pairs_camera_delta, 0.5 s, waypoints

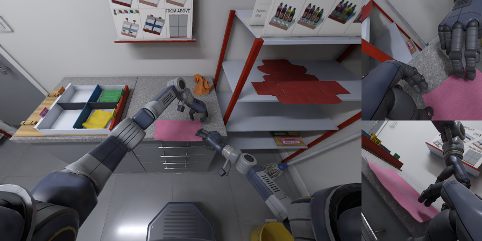R 113 105 714, -45 5 89, -49 -85 -20, 66, tips 15 7 124, 24 87 125, 7 87 125, -10 40 66, -21 39 60. L 94 -9 748, 1 62 78, -100 -5 5, 31, tips 15 -24 125, 24 -70 125, 7 -70 125, -10 -40 66, -21 -39 59. Base. Head 0 52. Camera 636, 0 -61 -79

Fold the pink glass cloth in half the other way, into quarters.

R: position x=+1 y=+0 z=+6 rotation rx=-0.3 ry=+0.3 rz=-0.2 grip=-7 thumb thumb_x=+0 thumb_y=+5 thumb_z=+0 index index_x=+0 index_y=-3 index_z=+0 middle middle_x=+0 middle_y=-3 middle_z=+0 ring ring_x=+0 ring_y=+0 ring_z=-1 little little_x=+0 little_y=+0 little_z=-1 | L: position x=+0 y=+0 z=+0 rotation rx=+0.6 ry=-0.1 rz=+0.0 thumb thumb_x=+0 thumb_y=+0 thumb_z=+0 index index_x=+0 index_y=+0 index_z=+0 middle middle_x=+0 middle_y=+0 middle_z=+0 ring ring_x=+0 ring_y=+0 ring_z=+0 little little_x=+0 little_y=+0 little_z=+0 | base forward=+1 left=+0 turn_left=+0.0
